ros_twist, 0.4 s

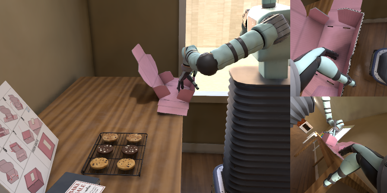R 371 -337 785, 25 67 -70, 25 66 71, 81, tips 13 -11 103, 18 88 105, 3 90 105. L 390 29 837, -38 24 -89, -76 47 45, 81, tips 20 9 104, 18 -89 104, 3 -87 106. Base. Camera 423 1488 1378, 13 -92 -37, -99 -12 -3

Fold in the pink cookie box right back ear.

right_twist: {linear: {x: 0.000, y: 0.001, z: 0.000}, angular: {x: 0.00, y: 0.00, z: 0.00}}
right_gripper: {position: 0.080}
right_thumb: {thumb_x: 0.000, thumb_y: 0.000, thumb_z: 0.000}
right_index: {index_x: 0.000, index_y: 0.000, index_z: 0.000}
right_middle: {middle_x: 0.000, middle_y: 0.000, middle_z: 0.000}
left_twist: {linear: {x: 0.003, y: 0.006, z: -0.004}, angular: {x: -0.03, y: -0.06, z: -0.11}}
left_gripper: {position: 0.080}
left_thumb: {thumb_x: -0.011, thumb_y: 0.003, thumb_z: 0.000}
left_index: {index_x: 0.000, index_y: 0.000, index_z: 0.000}
left_middle: {middle_x: 0.002, middle_y: -0.005, middle_z: -0.003}
cmd_vel: {linear: {x: 0.000, y: 0.000}, angular: {z: 0.000}}
